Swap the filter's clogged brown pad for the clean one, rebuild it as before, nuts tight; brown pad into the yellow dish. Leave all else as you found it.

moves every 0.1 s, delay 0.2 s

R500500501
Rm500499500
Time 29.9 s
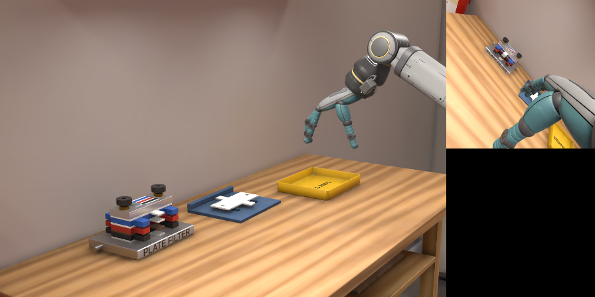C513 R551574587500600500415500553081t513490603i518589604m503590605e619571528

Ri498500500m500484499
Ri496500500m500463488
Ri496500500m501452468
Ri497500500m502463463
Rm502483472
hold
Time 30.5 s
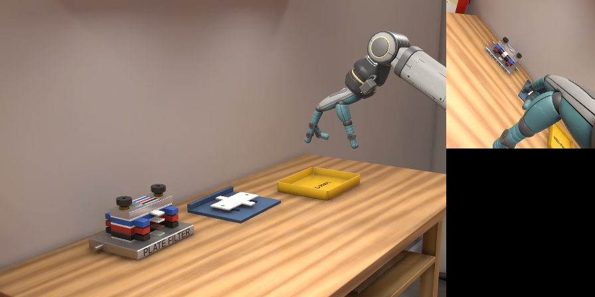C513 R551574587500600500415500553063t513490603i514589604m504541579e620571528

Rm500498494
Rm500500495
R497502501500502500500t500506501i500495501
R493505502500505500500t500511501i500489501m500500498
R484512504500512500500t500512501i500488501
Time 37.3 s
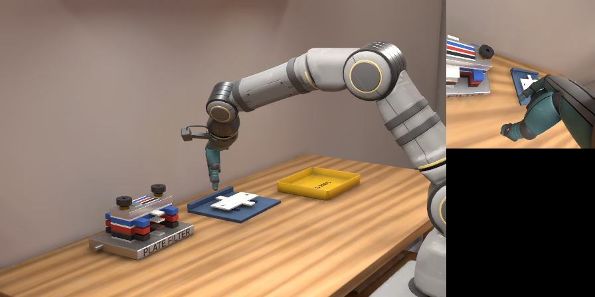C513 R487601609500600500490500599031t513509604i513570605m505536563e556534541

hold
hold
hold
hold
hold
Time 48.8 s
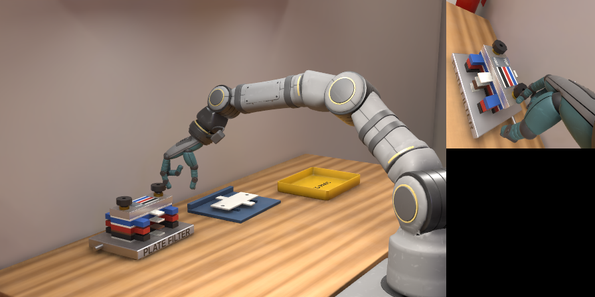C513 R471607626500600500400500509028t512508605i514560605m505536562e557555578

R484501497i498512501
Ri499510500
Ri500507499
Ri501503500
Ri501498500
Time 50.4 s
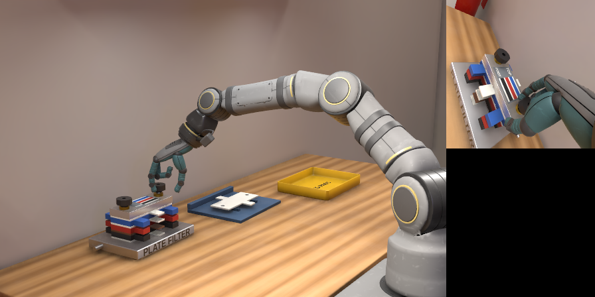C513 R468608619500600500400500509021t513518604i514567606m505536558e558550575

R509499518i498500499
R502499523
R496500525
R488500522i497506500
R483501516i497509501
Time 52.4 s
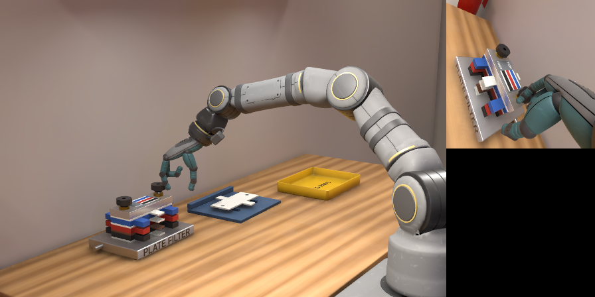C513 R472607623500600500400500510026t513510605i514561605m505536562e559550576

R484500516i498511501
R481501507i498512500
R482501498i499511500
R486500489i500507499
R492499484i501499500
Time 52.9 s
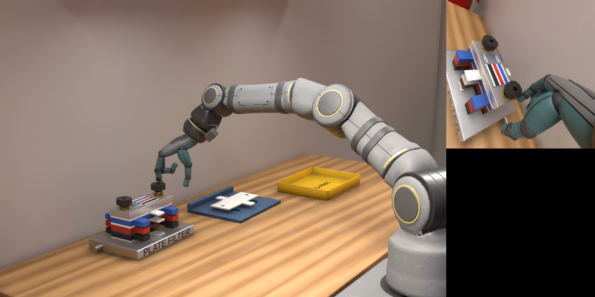C513 R466607628500600499400500510031t513510605i512572606m505536562e552559578

R499499480i501496500
R505499478i501494500
R512500480i502493500
R517500484i502489500
R520500494i501489500
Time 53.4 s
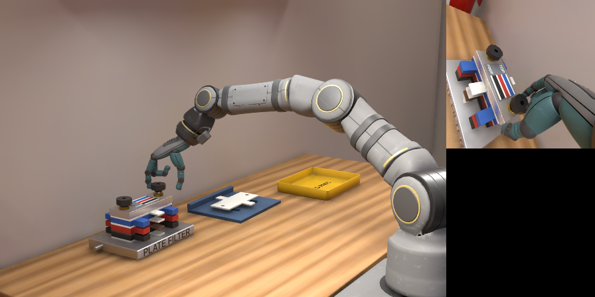C513 R465607621500600500400500510034t512510605i513576605m505536562e555553575

R519499503i499490500
R514499512
R509500517i499498500
R501500520i499503500
R495500522i499505500
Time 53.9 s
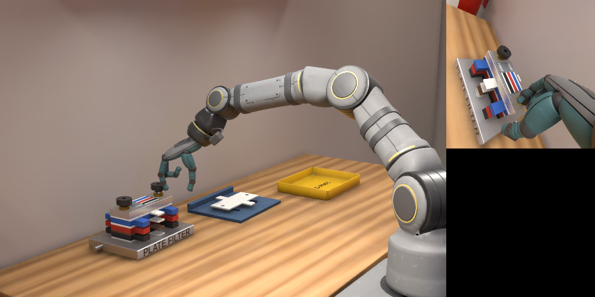C513 R471607621500600500400500510027t513510605i513563605m505536562e560549575

R488500520i499507500
R484501515i500509501
R482501506i500509501
R483500499i501506500
R488500496
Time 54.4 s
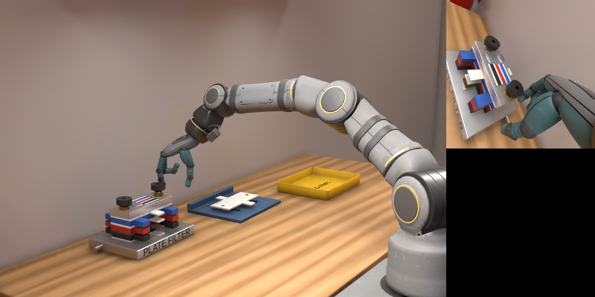C513 R468607628500600499400500510030t513510605i512570606m505536562e553558578

hold
Ri500498500
R500499500i500497500
Ri500497500
Ri500497500
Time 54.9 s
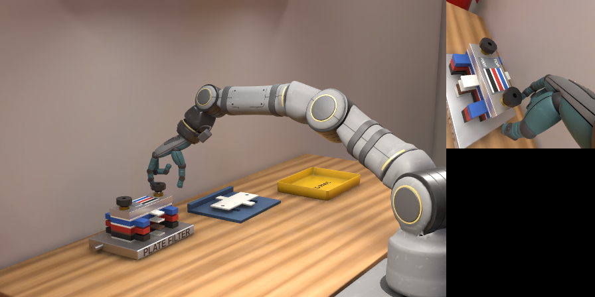C513 R465607627500600500400500510031t513510605i513571605m505536562e551560577

R496500497
R487502491
R482502488500512500500t500504500i500495500
R485502490500534499500
R493500495501540500500t501509499i501492499m500500497
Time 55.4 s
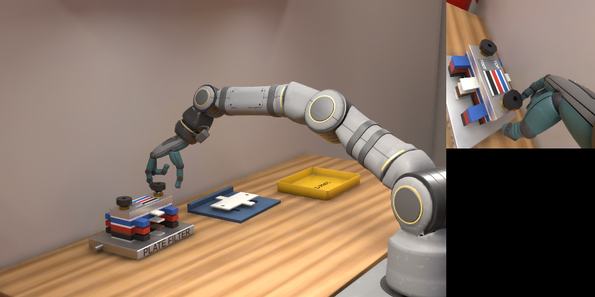C513 R462608625500600500401500511029t513510605i513568605m505536562e549561576

R499499499501526501500t500501500i500498500m499500500
R501498501501504501500t500504500i500496500m500500501
R501498501500490501500t500498500i500496500
R501498501500484500500i500496500
R501498501500483500500i500496500
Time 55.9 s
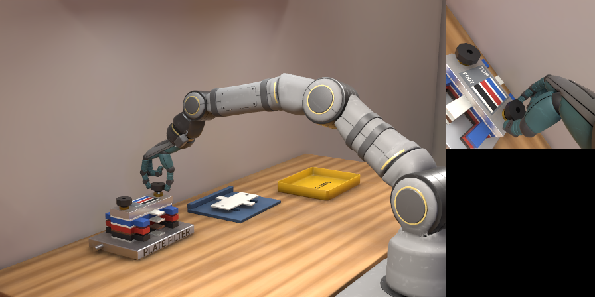C513 R460608624500600500408500538021t513516604i513562605m505536562e548554571

R501498501500482500500i500499500
R501498500500483500500t500505500i500497500m500500499
R501498500500486500500t501509499i501494499m500500498
R500498500500491500500t500512498i501490498m500500497
Rm500500497
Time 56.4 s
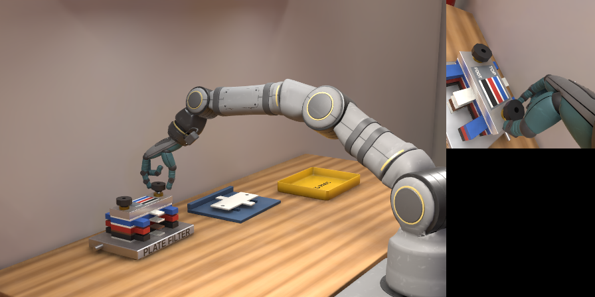C513 R460607624500600500401500516018t513517604i513559605m505536562e548559575

Rt500510498i501489497m500500497
Rm500500497
hold
R501498500m500500497
R500493500
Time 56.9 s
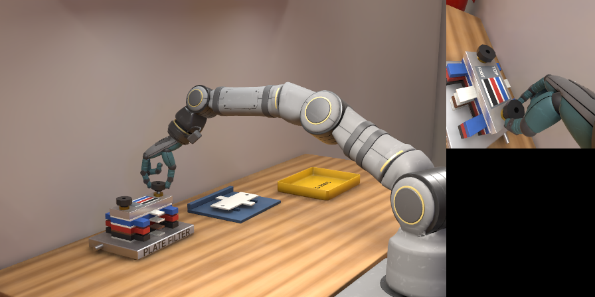C513 R460607624500600500401500512017t513518604i513558605m505537557e548561575

R500486499
R499476496500501500500m500500498
R499470490499502500500
R497471478499505500500
R494478466499509499500m500501499
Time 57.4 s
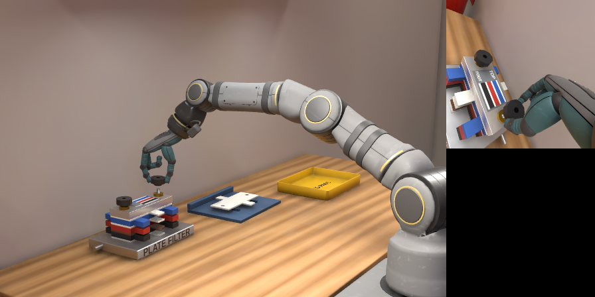C513 R460601623500600500401500513017t513518604i513558605m505537554e547559574

R491491450499513499500
R490503439499516498500
R490515433498517499500
R490523431498517499500
R490530434498516499500e495481464
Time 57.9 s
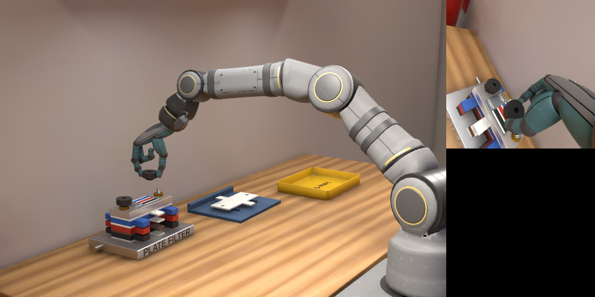C513 R456598604501600499405502530017t513518604i513558605m505538553e550544563

R490536437498516498500e489489466
R491541445499514498500
R493545453499512499500
R494549464499509500500
R496551473499507500500
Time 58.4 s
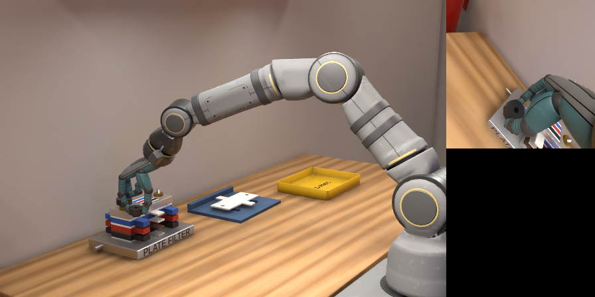C513 R452612580503600496413504549017t513518604i513558605m505538553e546539549

R498548483
R499541490500503500500
R500530496
R500519499
R500509500
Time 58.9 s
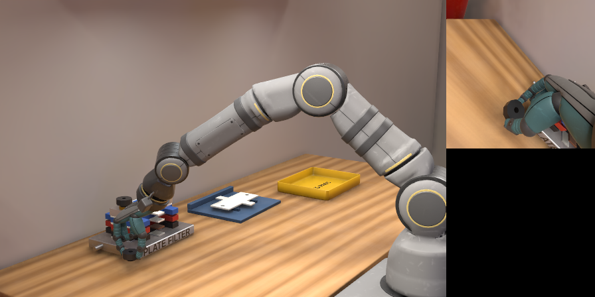C513 R451631572503600495416505555017t513518604i513558605m505538553e539544544

hold
hold
R500500501
hold
hold
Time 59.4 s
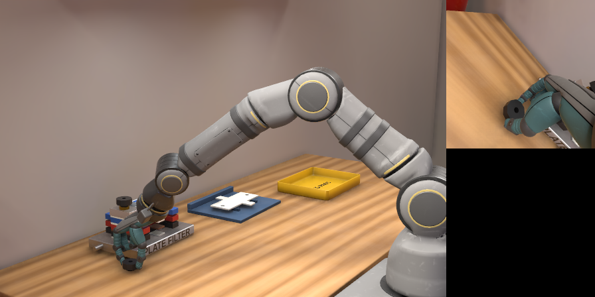C513 R450633572503600495417505555017t513518604i513558605m505538553e538545544

Rt500505499i500495499
Rt500501500i500500501
Rt500499500i500501500
Rt500498500i500501500
Rt500497500i500502499
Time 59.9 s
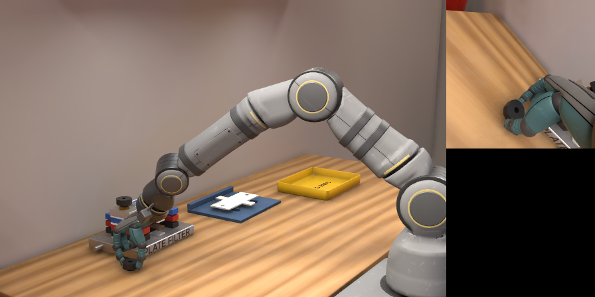C513 R450633572502600495417505555019t513517604i512560606m505538553e537545544

Rt500497500i500503500
hold
Ri500503500m500499504
Rm500500505
Ri500502500m500500505
R501496501t500495500i500505500m500500505
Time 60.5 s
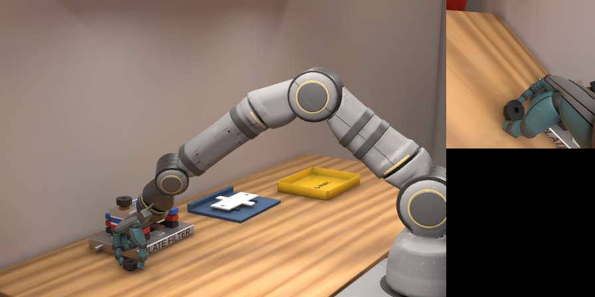C513 R450633572503600495417505555024t513514604i512563605m505537555e537545544

R501491501i500505500m500500504
R501481501
R500469502500501500500m500500502
R499459505500503500500
R498452511500507500500
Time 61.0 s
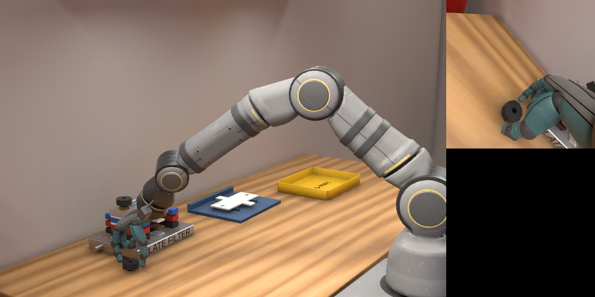C513 R450630572502600496417505555031t512510604i512569605m505537561e539543544

R496449519501513500500
R493447529501519500500
R491449537502525500500
R489452545503530500500
R489461547503532500500
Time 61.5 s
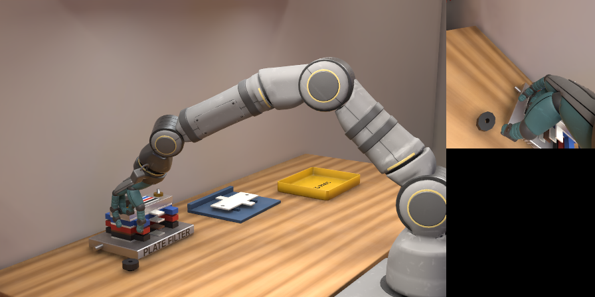C513 R449611578502600496426504567031t513509604i512569605m505537562e541541543

R489470546503531501500
R491485538503526501500
R494498529502520501500
R496509520502513500500
R498514512501508500500
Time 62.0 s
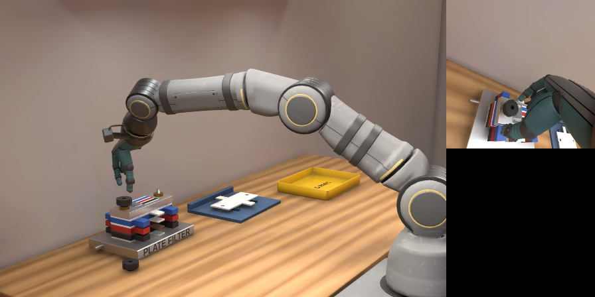C513 R445598596500600499459501591031t513509604i512569605m505537562e531555546

R499514506
hold
hold
hold
hold
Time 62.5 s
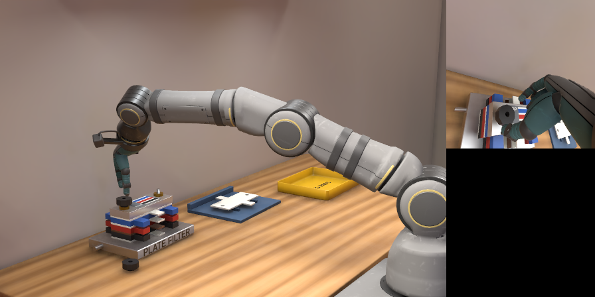C513 R444602600501600500467500595031t513509604i512569605m505537562e528560548

R501503501t500503500i500498500
R501507501t501509500i501492500m500500499
R501512501t500503500i500498500m499500500
R501515500t500509499i501491499m500500499
R501515500t500498500i500502500m500500501
R501512500
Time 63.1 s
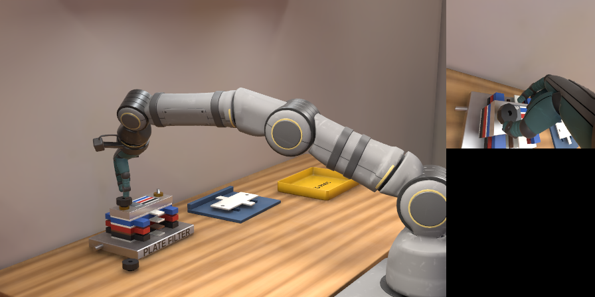C513 R444605600500600500467500595024t513514604i513565605m505537562e528560547

R500507501
hold
hold
Rt500503500i500497500
Rt500505500i500495500
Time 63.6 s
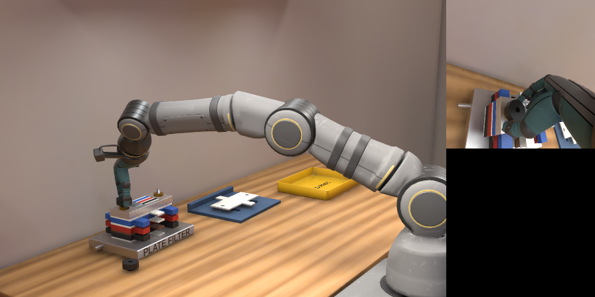C513 R444609600500600500467500595026t513513604i513566605m505537563e528560547

hold
Rt500504500i500496500
Rt500504500i500496500
Rt500499500i500496500
Rt499500500i499500500
Rt500511498i501490498m500500498
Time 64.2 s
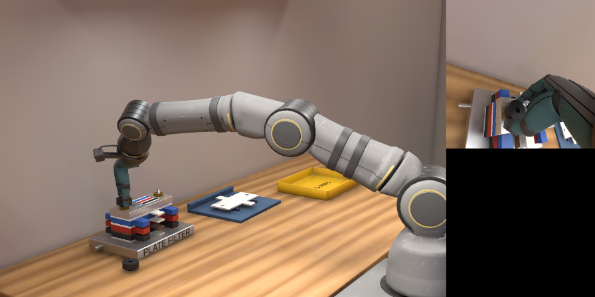C513 R444609600500600500467500595018t513517604i513560605m505537562e528560547

R501500500t502522494i503481494m500500497
Rt502518496i502484496
R501499501500497501500m500500497
R501499501500482501500m500500497
R501500501500465500500t502518495i502483495
R501500500500451500500m500500497
R501500500500444500500t500519495i503482495
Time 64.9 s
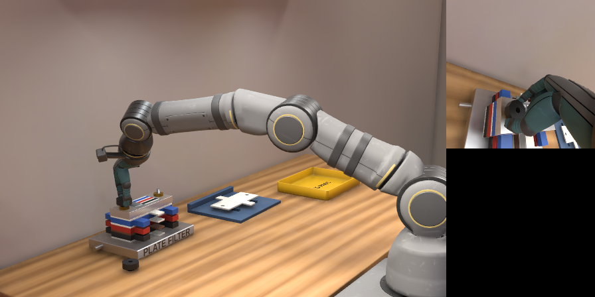C513 R444609600500600500454500589016t514519604i512558605m505537558e531555548

R500500500500442500500t499522493i503479493m500500497
R500500500500441500500t500524492i504476491
R500500500500441500500t500526491i505473490m500500498
R500499500499444501500t500527490i505472489m500501498
R501499501499459501500
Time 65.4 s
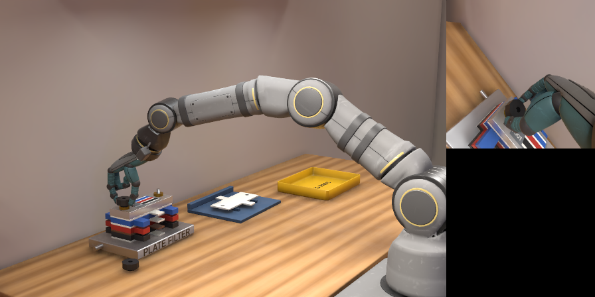C513 R444609600501600501405501530015t515520604i512558605m505537554e540553562

hold
hold
hold
hold
hold
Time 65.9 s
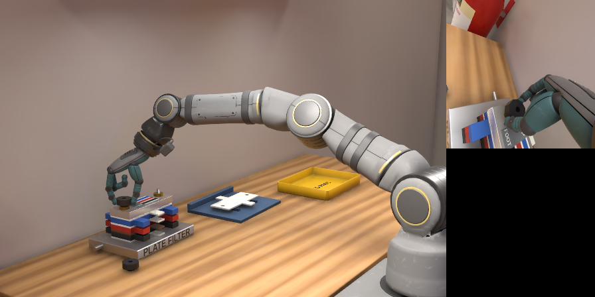C513 R444609600500600500400500495015t514520604i513558605m505538553e540561568

Rt500514496i502485496
Rt500499500i500499500
Ri500501500
Rt500499500i500501500
Rt500498500i500501500
Rt500498500i500502500
Rt499491500i500508500m500499504
Rt499490500i500512500m500500505
Rt499492500i500508500m500500505
Rt499496500i500503500m500500505
Rm500499504
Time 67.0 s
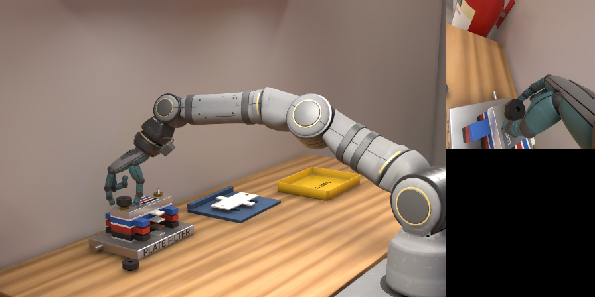C513 R444609600500600500400500495031t514510604i513570606m505537556e540561569

Rm500499504
R506499497
R518498492
R527497488e533465506
R530497488e533466504
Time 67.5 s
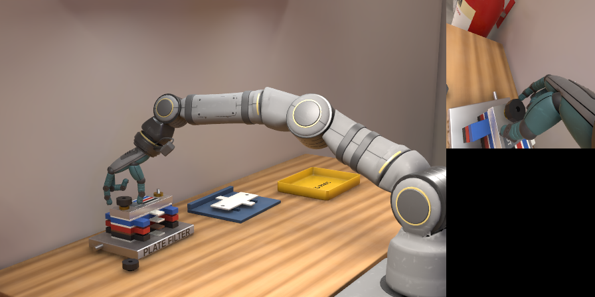C513 R445609599500600500400500495034t513508604i513571606m505536562e542559569

R526499492i500497500
R522499500i500492500
R516499510i500491500
R510499517i499492500
R502499522
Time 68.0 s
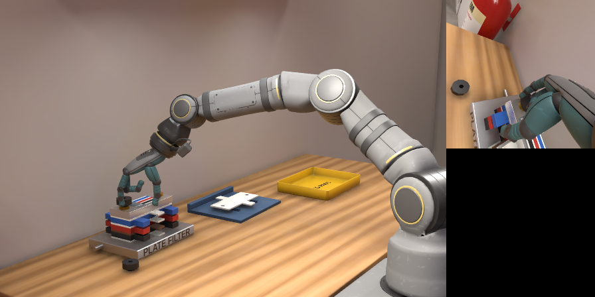C513 R455609596500600501400500495035t513508604i514573605m505536562e552549570

R495499524
R488500522
R483501517i498505500
R481501509i498508500
R481501501i498510500
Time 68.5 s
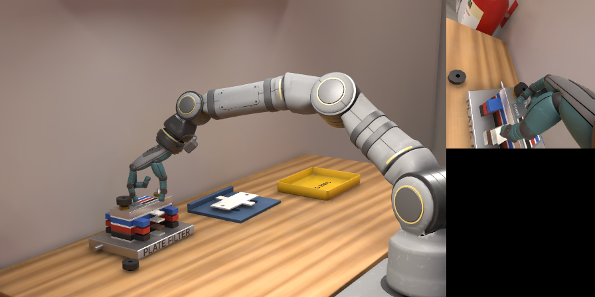C513 R455608603500600500400500495029t513508604i513562605m505536562e549554572

R485501492i499511500
R490500484i500509500
R497500480i501507500
R504499477i502504500
R512500480i503500500
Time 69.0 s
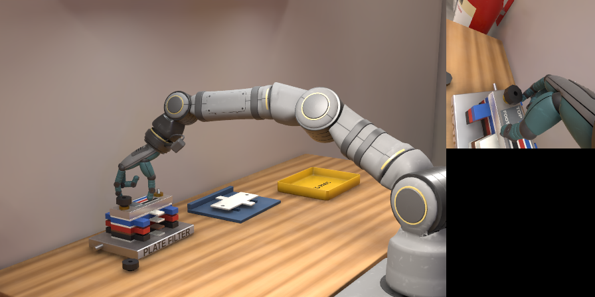C513 R449608603500600500400500495034t513508604i510573605m505536562e545557571

R517499484i503496500
R519499492i503492501
R519499500i501489501
R515499509i500488501
R510499516i499489500
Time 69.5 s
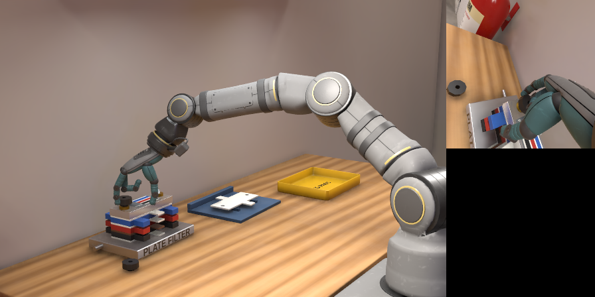C513 R453608596500600501400500495037t513508604i514579604m505536562e551549570

R503500521i499491500
R495500524
R489500523i498500500
R483501518i497504500
R481501510i497508501
